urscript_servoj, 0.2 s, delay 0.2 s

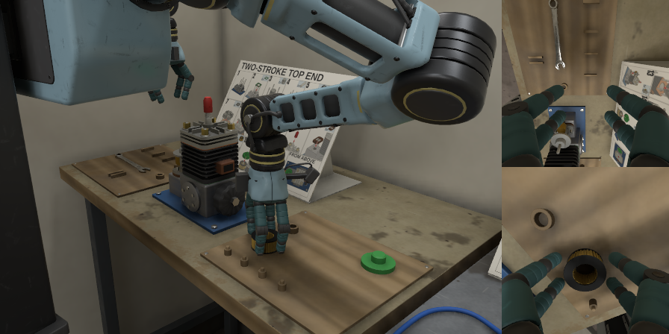R joints 54 50 -98 122 -130 74 32, 300 -149 22, -1 0 -100, -67 -75 0, 56, tips 19 -36 131, 19 36 131, -19 36 131, -19 -36 131. L joints 94 58 -104 96 -89 80 25, 493 296 194, 0 0 -100, 98 -22 0, 51, tips 19 34 131, 19 -34 131, -19 -33 131, -19 34 131. Torso joints 842. Base. Camera -278 -561 412, 74 57 -34, 61 -79 0
servoj([0.9388, 0.8749, -1.7179, 2.1333, -2.2720, 1.2872, 0.5520]) # right
rq_move(128) # right
set_thumb([0.019, -0.036, 0.131]) # right
set_index([0.019, 0.036, 0.131]) # right
set_middle([-0.019, 0.036, 0.131]) # right
set_ring([-0.019, -0.036, 0.131]) # right
servoj([1.6413, 1.0209, -1.8097, 1.6833, -1.5555, 1.3905, 0.4336]) # left
rq_move(138) # left
set_thumb([0.019, 0.034, 0.131]) # left
set_index([0.019, -0.034, 0.131]) # left
set_middle([-0.019, -0.033, 0.131]) # left
set_ring([-0.019, 0.034, 0.131]) # left
set_torso([0.842])
set_base([0.000, 0.000, 0.0000])

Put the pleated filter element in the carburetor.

servoj([0.9329, 0.8699, -1.7207, 2.1250, -2.2808, 1.2808, 0.5536]) # right
rq_move(143) # right
set_thumb([0.019, -0.031, 0.131]) # right
set_index([0.019, 0.031, 0.131]) # right
set_middle([-0.019, 0.031, 0.131]) # right
set_ring([-0.019, -0.031, 0.131]) # right
rq_move(139) # left
set_thumb([0.019, 0.033, 0.131]) # left
set_middle([-0.019, -0.034, 0.131]) # left
set_base([0.000, 0.000, -0.0001])
